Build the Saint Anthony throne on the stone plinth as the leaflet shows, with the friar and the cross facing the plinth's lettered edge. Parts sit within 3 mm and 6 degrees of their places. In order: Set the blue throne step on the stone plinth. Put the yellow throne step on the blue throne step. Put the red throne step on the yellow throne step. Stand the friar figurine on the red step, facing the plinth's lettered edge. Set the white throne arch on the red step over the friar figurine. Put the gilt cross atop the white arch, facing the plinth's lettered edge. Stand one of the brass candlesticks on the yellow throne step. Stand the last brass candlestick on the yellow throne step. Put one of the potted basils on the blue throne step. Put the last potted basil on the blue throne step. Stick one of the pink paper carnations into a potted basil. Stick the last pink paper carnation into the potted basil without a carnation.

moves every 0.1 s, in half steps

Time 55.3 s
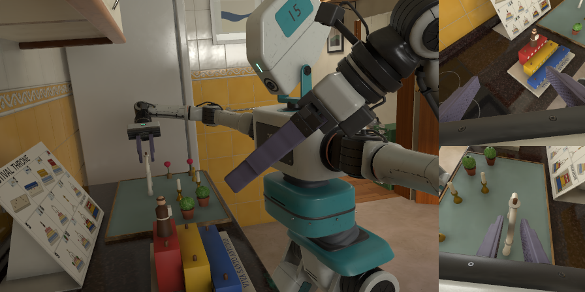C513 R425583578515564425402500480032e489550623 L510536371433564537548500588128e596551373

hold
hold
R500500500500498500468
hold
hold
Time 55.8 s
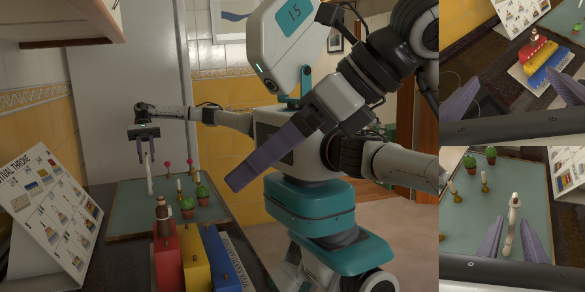C513 R425583578516564425402500480032e489550623 L510536371433564537548500588128e596551373

hold
hold
hold
hold
hold
R500486500
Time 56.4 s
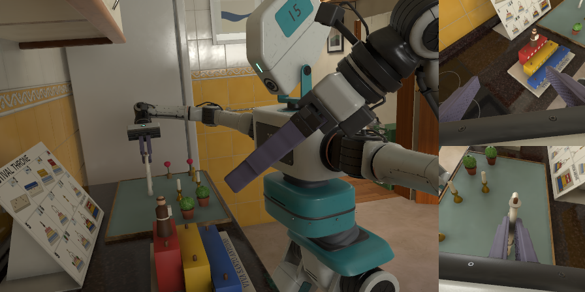C513 R425583578516564425402500480011e489550623 L510536371433564537548500588128e596551373

R500470498
R503454490
R508440475
R515432448
R521432424
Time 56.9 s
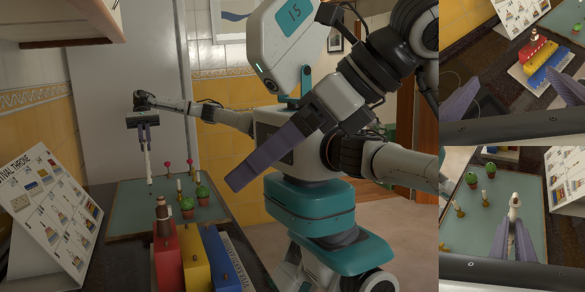C513 R428568570516565425402500480011e489547623 L510536371433564537548500588128e596551373

R526440411
R529448405
R531456401e502484498
R531460401
R531462399
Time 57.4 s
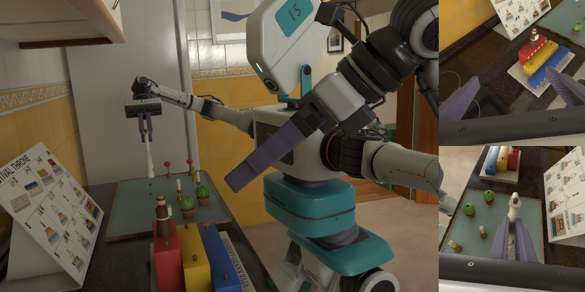C513 R436556544516565425402500480011e488543622 L510536371433564537548500588128e596551373

R531466397498502500500
R531468399
R533468399
R533470397e475470468
R533470397e477462464
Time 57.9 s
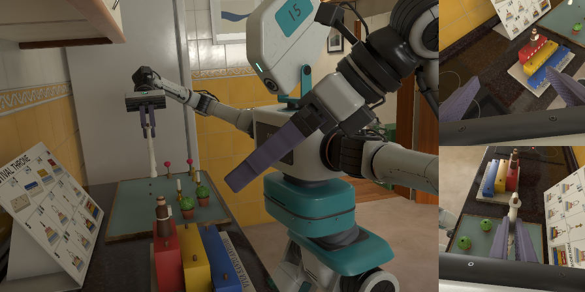C513 R444547516515565425402500480011e483537615 L510536371433564537548500588128e596551373

R533470399
R533470399
R533468399
R533468399
R535468398e480454438
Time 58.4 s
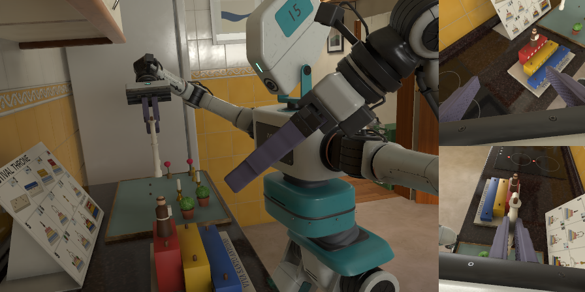C513 R453539488515565425402500480011e475527601 L510536371433564537548500588128e596551373

R535468398e486452433
R535470398e487456429
R533472399e489460423
R533474399e492462418
R533478397e498464416
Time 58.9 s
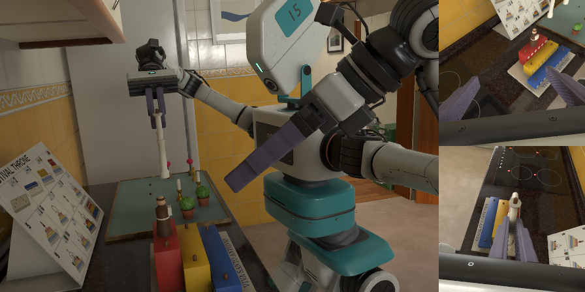C513 R463531460515565425402500480011e472515580 L510536371433564537548500588128e596551373

R530488395
R524502395
R513530406
R501556422
R489580443
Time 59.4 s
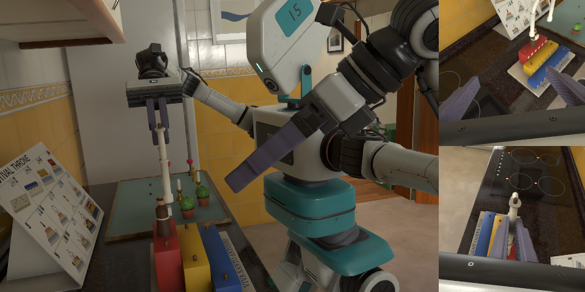C513 R467539435515564425402500480011e470512558 L510536371433564537548500588128e596551373

R484590461
R488576481
R493552493
R496526500
hold
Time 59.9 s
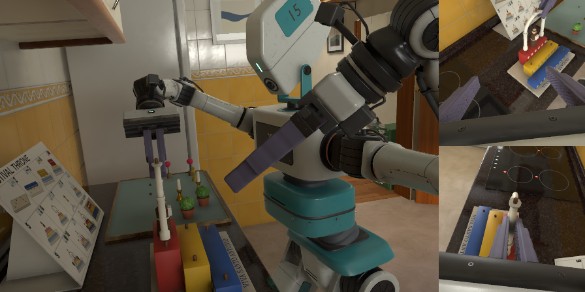C513 R464554431515564425402500481011e466519555 L510536371433564537548500588128e596551373

hold
R500498500
hold
R500504498
R500508498
R500514500
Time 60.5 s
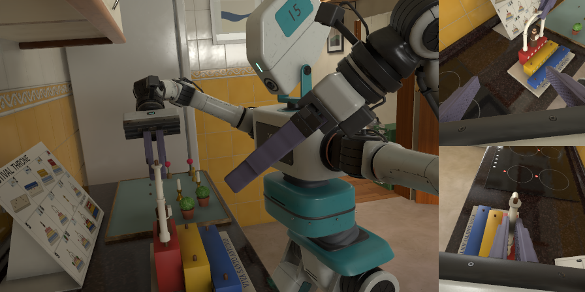C513 R464555431515564425402500481011e466519555 L510536371433564537548500588128e596551373

R500516500e500498502
R500516500
R500512500
R500508502
hold
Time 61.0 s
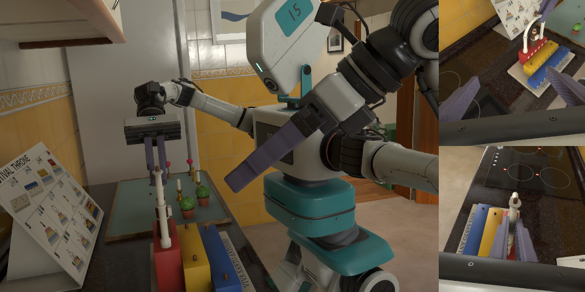C513 R464558431515564425402500481011e466520556 L510536371433564537548500588128e596551373

hold
hold
R500502500502500500523
hold
hold
hold
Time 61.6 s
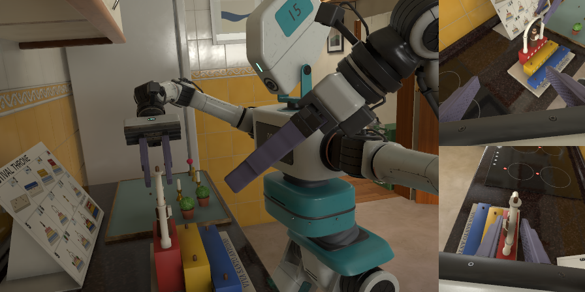C513 R464558431515564425402500481034e466520555 L510536371433564537548500588128e596551373

hold
hold
R499492506
R496480518
R490470543
R484468570
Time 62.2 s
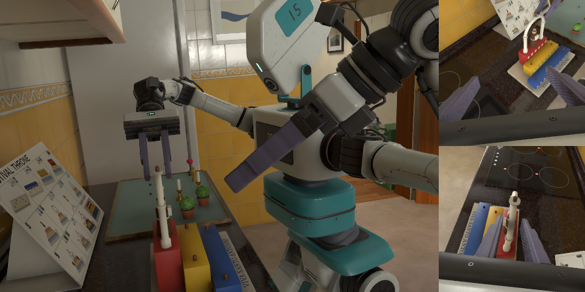C513 R463555435515565425402500481034e466519560 L510536371433564537548500588128e596551373

R482472588
R483478594
R486484582
R489486557
R493490533
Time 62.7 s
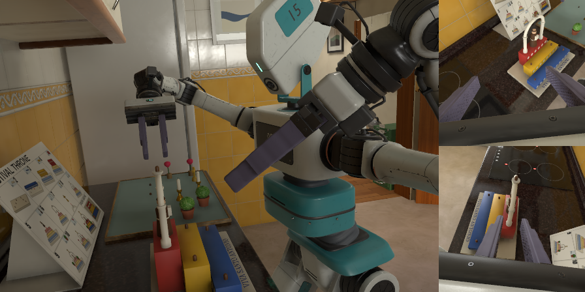C513 R459549457515564425402500481034e468521579 L510536371433564537548500588128e596551373

hold
R500500502
hold
hold
B495500497
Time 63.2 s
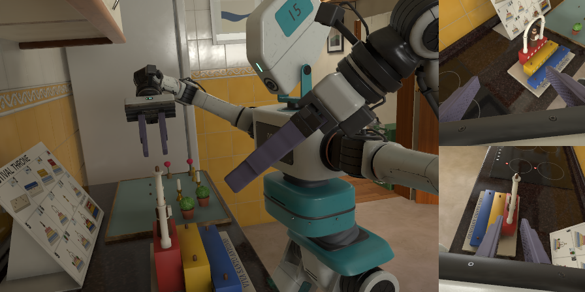C513 R459548459515564425402500481034e468521580 L510536371433564537548500588128e596551373

B483500490
B469500481
B462501477
R502498504 B465501479
R498502498 B479500488
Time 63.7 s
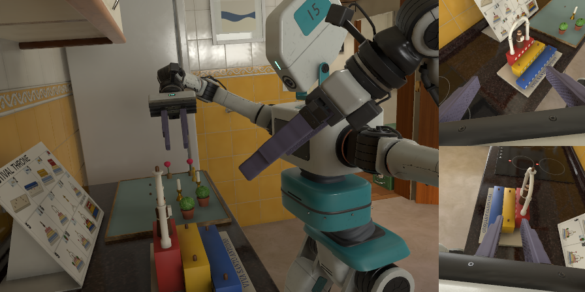C513 R471548472510564424401500487034e486521591 L517536381435564541554500584128e601551376

hold
hold
hold
hold
hold
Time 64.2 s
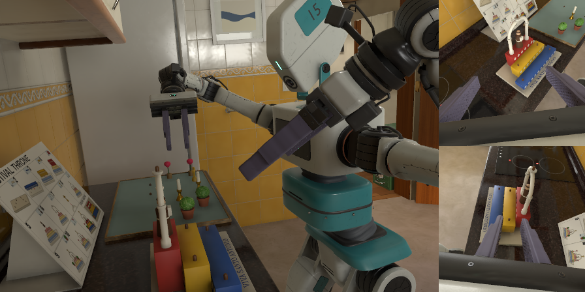C513 R471548472510564424401500487034e488521592 L516536381435564541554500584128e602551377

R500500500
hold
hold
R496506516
R487512537
R474516563
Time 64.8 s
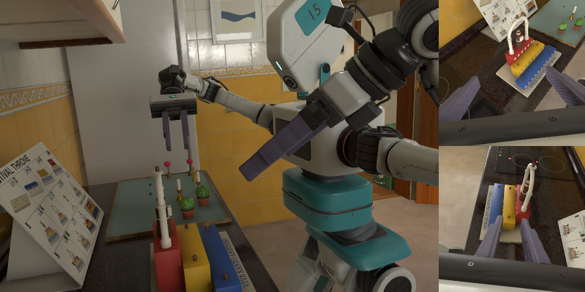C513 R470549475510564424401500488034e489523595 L516536381435564541554500584128e602551377

R465514582500500500490
R465510594
R471506599e526524562
R481504602500502500500
R492504603500504500500
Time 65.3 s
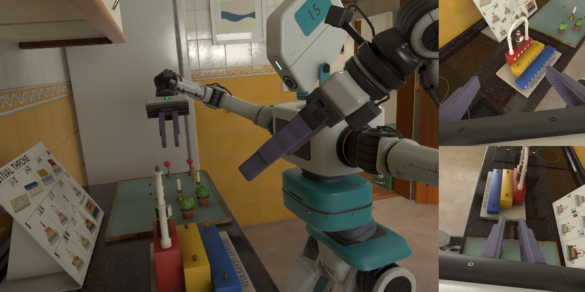C513 R462552500509564424401500488024e495531612 L516536381435564541554500584128e602551377

R500506604500506500500
R502510604500508500500
R503516602498508500500
R505522600498508498500
R507528600500508498500
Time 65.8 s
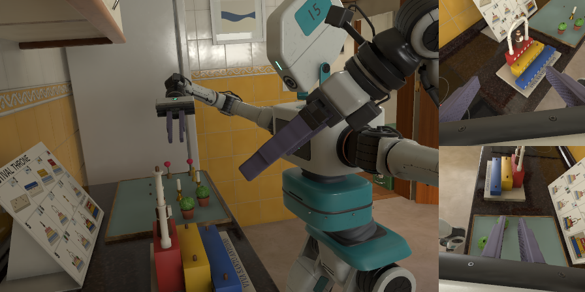C513 R462555529503562422400500496024e509542631 L516536381435564541554500584128e602551377

R507530600500508500500
R509536598498508500500
R509540596498510500500
R507542596500510500500
R507542594500508498500
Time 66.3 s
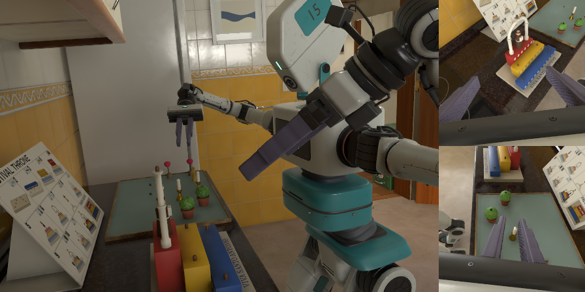C513 R465565555496561421400499505024e528554642 L516536381435564541554500584128e602551377

R507544594498508498500e560538515
R507548592498508500500e557540513
R508550590498508500500e555534509
R508554590500508498500e549528506
R506556584500506500500e540526502
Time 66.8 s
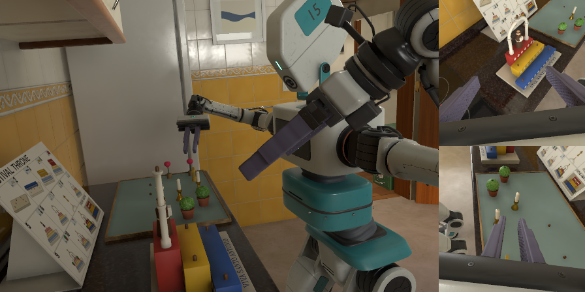C513 R467578580490559420401500513024e544564645 L516536381435564541554500584128e602551377

R505556574500506500500
R505548550
R503538528
R501522510
hold
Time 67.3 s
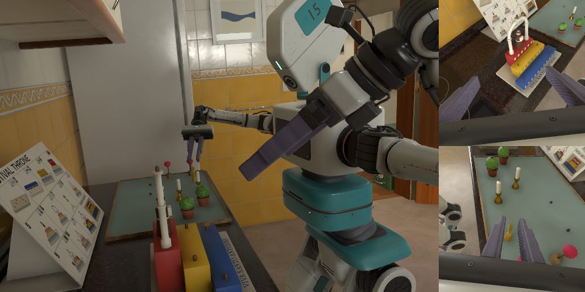C513 R468590592488558420401500515024e550567645 L516536381435564541554500584128e602551377

R500500500
hold
hold
hold
R499516492
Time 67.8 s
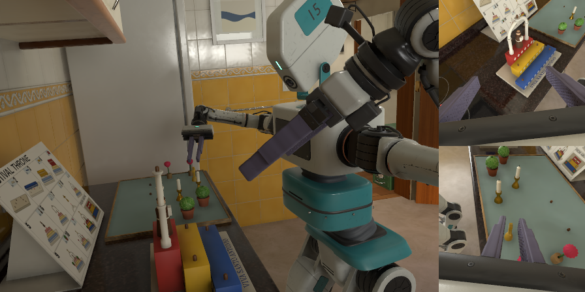C513 R468590592487559420401500515024e549567645 L516536381435564541554500584128e602551377

R497534484
R496542482
R499540484
R499534486
R499526488
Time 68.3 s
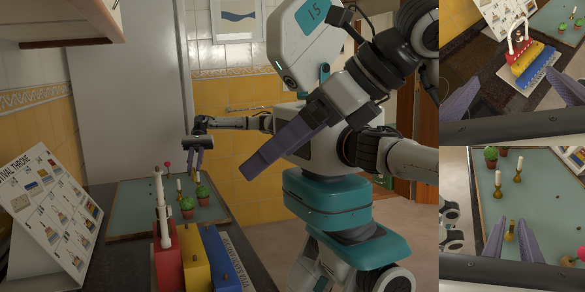C513 R467600588488559420401500515024e550567645 L516536381435564541554500584128e602551377

R497514492
R500506498
hold
R500500502500500500476
hold
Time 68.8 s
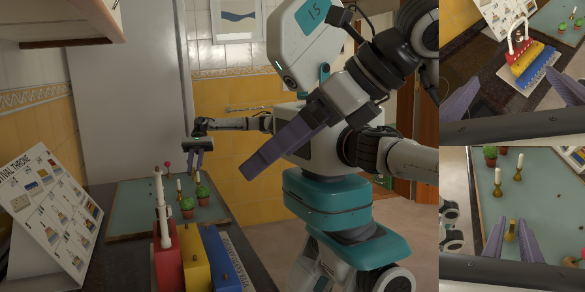C513 R467601587488559420401500515024e550567645 L516536381435564541554500584128e602551377

hold
hold
hold
hold
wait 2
R499484494
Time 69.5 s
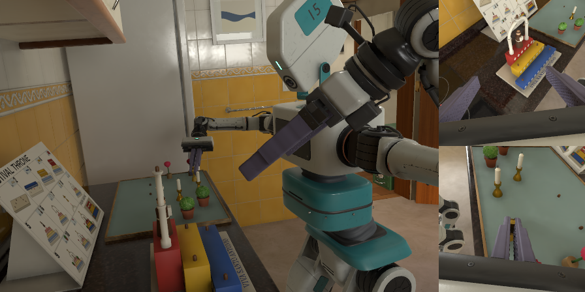C513 R467601587488559420401500515007e550567645 L516536381435564541554500584128e602551377

R499466484
R498450458e488502499
R497440430500498500500
R498438414500496500500
R497440408498496500500
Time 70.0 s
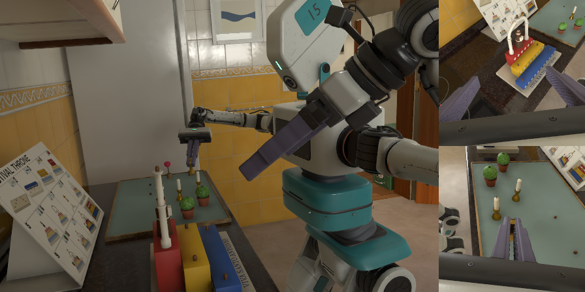C513 R466588574489559420401500514007e545565645 L516536381435564541554500584128e602551377

R497444404498494500500
R499444404498492500500
R499446404498494500500
R499446404498494500500
R499446402498492500500
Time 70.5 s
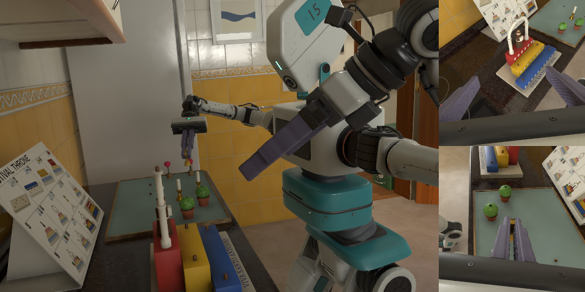C513 R466573547494559419400500508007e529556642 L516536381435564541554500584128e602551377

R499446402498492500500
R499446404498494500500
R499444404498494500500e436448460
R499444404498494502500e437438450
R501444403500494502500
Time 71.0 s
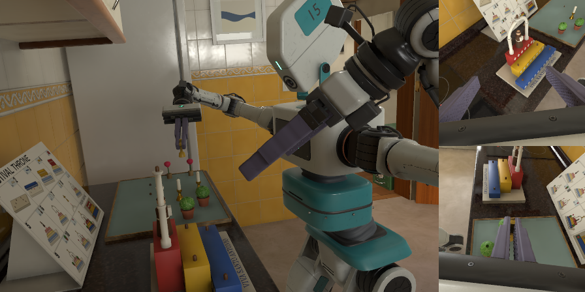C513 R466558521499559419400500501007e510542631 L516536381435564541554500584128e602551377

R501446403500494500500
R501448403498494500500
R501448403498494500500
R501448403498494500500
R501450401498492500500e464450417
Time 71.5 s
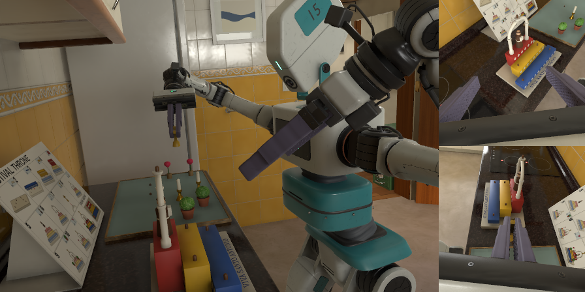C513 R466544494505559419400501495007e496528612 L516536381435564541554500584128e602551377

R501452401498492500500
R503454399498494500500
R502458397498494500500
R500462396498494502500
R500468396498494502500
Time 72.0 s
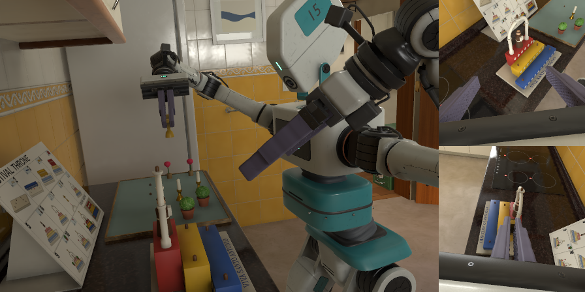C513 R466532467511559420401501487007e488517585 L516536381435564541554500584128e602551377

R500476394498494500500
R500484392498494500500
R500494390498496500500e507496383
R498506390498498500500e515502382
R496520394498498502500
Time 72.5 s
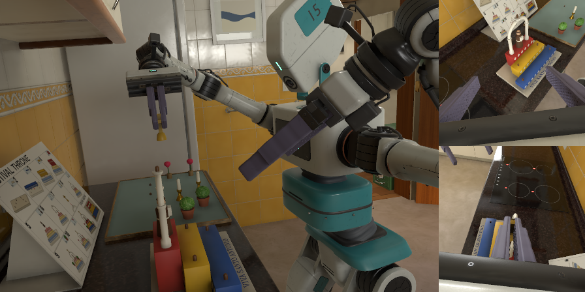C513 R467529437516559420402501481007e489516553 L516536381435564541554500584128e602551377

R495530406
R496534434
R497532464
R497520486
hold
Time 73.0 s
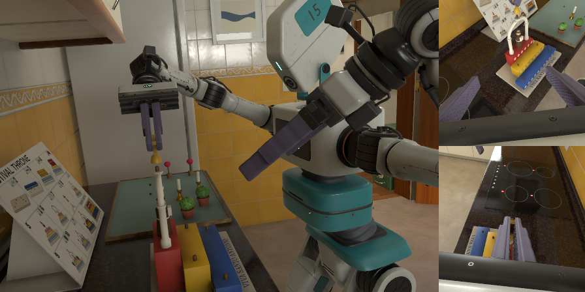C513 R466537421516558420402500481007e492521537 L516536381435564541554500584128e602551377

hold
hold
R498504502500500498500
R498508500
R500512500
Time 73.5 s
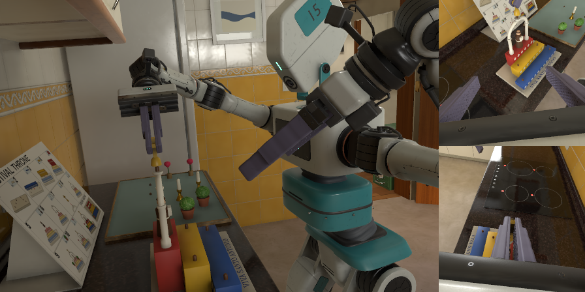C513 R466538421516558420402501481007e491522537 L516536381435564541554500584128e602551377

R500516500
R500516500
R500514500
hold
R500504500
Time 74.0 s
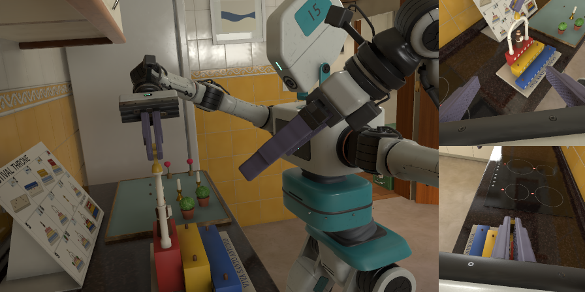C513 R466541421516558420402501481007e490523539 L516536381435564541554500584128e602551377

hold
hold
R500502500502500500519
hold
hold
hold
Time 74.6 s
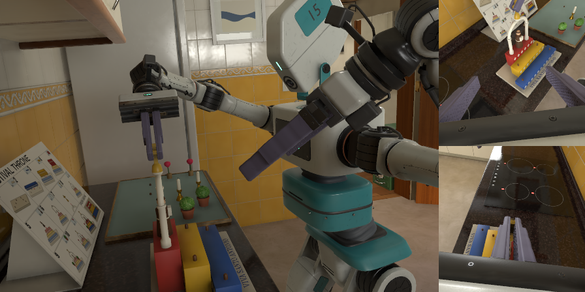C513 R466541421516558420402501481007e490523538 L516536381435564541554500584128e602551377

hold
hold
hold
hold
R499490508
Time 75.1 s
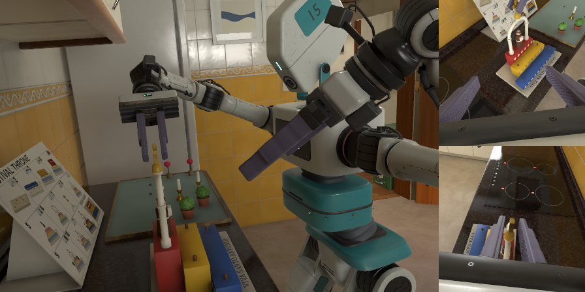C513 R466541422516559421402501481026e490523538 L516536381435564541554500584128e602551377

R496478520
R494476547
R493486579
R495498601500500500503
R504512610500502500500e482492628
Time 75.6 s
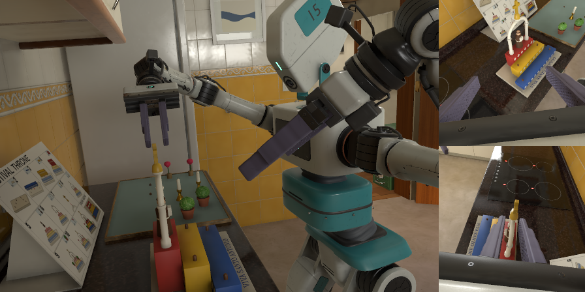C513 R465538440515558420402501482026e486520556 L516536381435564541554500584128e602551377

R514522609502504500500e494492629
R520526607502506500500
R524528604504508500503
R526530604504510500503
R528532604504510500503
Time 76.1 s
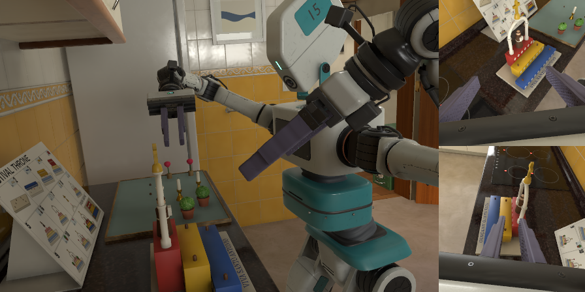C513 R470545469508559420400500491026e488520590 L516536381435564541554500584128e602551377

R528532604504510500503
R524532604506510499500e545516598
R520534605506510499500e549524594
R518534605504510500500e553536590
R516534605504510500500e556546585
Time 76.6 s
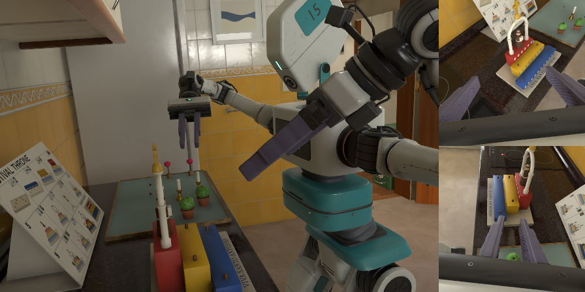C513 R476554498499561421400500501029e501527617 L516536381435564541554500584128e602551377

R512534607506508499500e560554581
R506534608506510499500e561560571
R502536606504510500500e564566562
R500538606504510500500
R496540607506508499500
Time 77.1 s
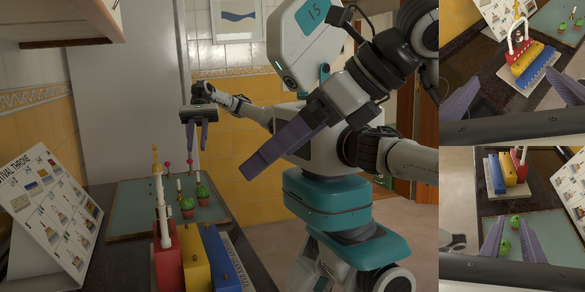C513 R478563526491563423401500511029e519545637 L516536381435564541554500584128e602551377

R494540607506508499500
R492542605
R492546603
R489552599
R488560589e553550507
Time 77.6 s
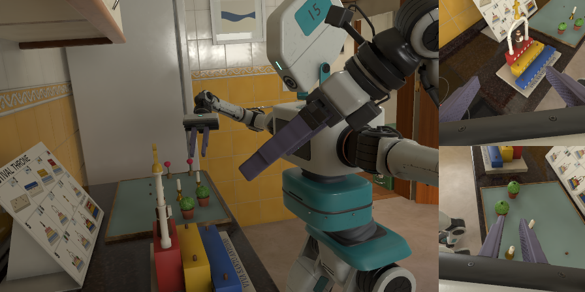C513 R476576554489564424401500514029e537563644 L516536381435564541554500584128e602551377

R488560567e538540502
R491550535
R495534511
R498516502
hold
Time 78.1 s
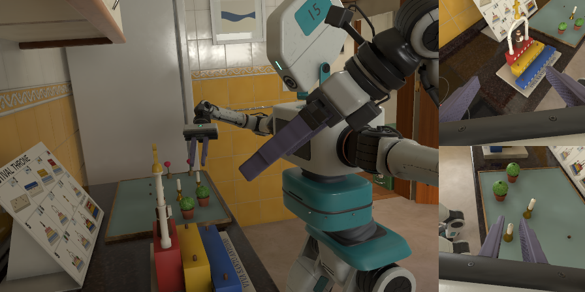C513 R474585560489564424401500514029e543569644 L516536381435564541554500584128e602551377

hold
hold
R497516492
R497534486
R499542484
R499540484
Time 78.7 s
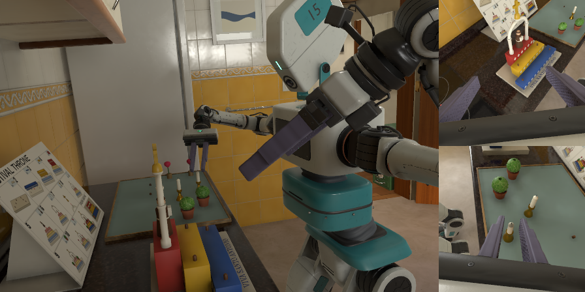C513 R474591558490565424401500514029e544568644 L516536381435564541554500584128e602551377

R499536486
R497528488
R497516494
hold
hold
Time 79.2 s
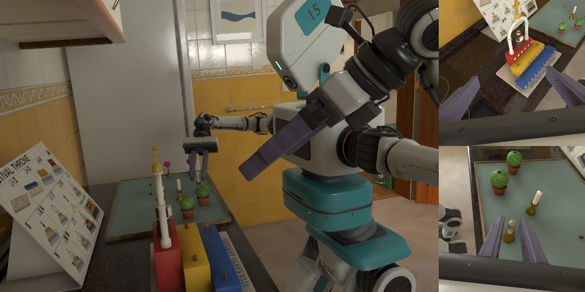C513 R473597556490565424401500514029e544568644 L516536381435564541554500584128e602551377

R500500500500502500479
hold
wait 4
R500500500500500500497
R500500500500500500497
R500500500500500500497
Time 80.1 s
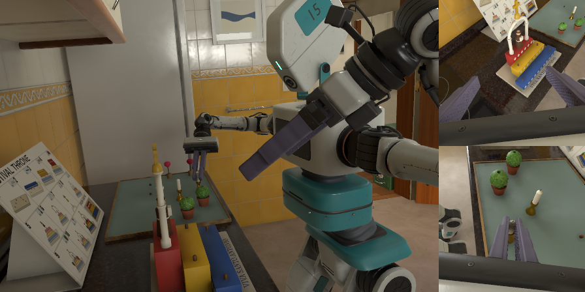C513 R473597556489565425401500515011e544568644 L516536381435564541554500584128e602551377

R500500500500500500497
R500500500500500500504
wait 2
R501484494e494504499
R504464484
R508450459
R512440433
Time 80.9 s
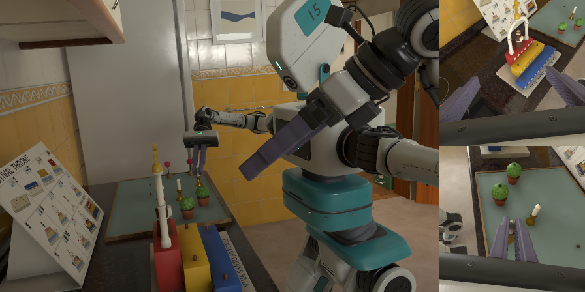C513 R475589549489565425401500515011e541567644 L516536381435564541554500584128e602551377

R512438415
R514440408498500500500
R513444404
R513446402
R513450400498502500500e430424462
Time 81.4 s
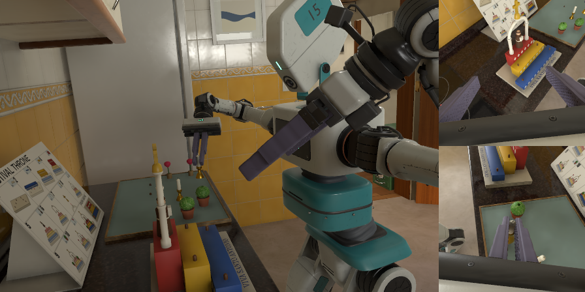C513 R478574524489565425401500515011e523551639 L516536381435564541554500584128e602551377

R511454399e433418454
R509456399e434416442
R506460397498502500500e439416431
R506464395
R502468393
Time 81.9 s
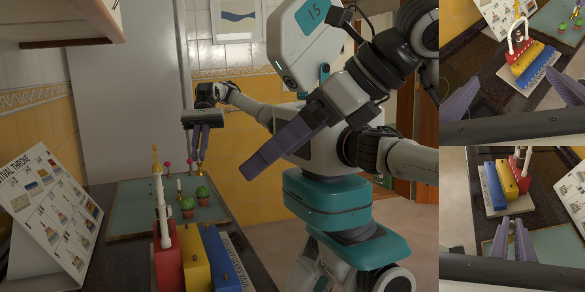C513 R481563496488565425401500516011e505527622 L516536381435564541554500584128e602551377

R500474392498502500500
R498480390
R496484390e474440394
R494488390498502502500e482446391
R492494390498504502500
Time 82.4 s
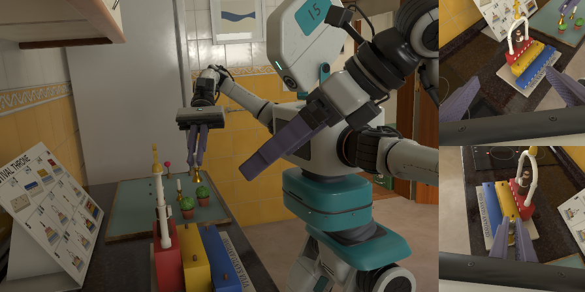C513 R480559465487565425402500517011e495511594 L516536381435564541554500584128e602551377

R492500390
R492506390
R494510390500502500500
R494514390
R496518390498504502500
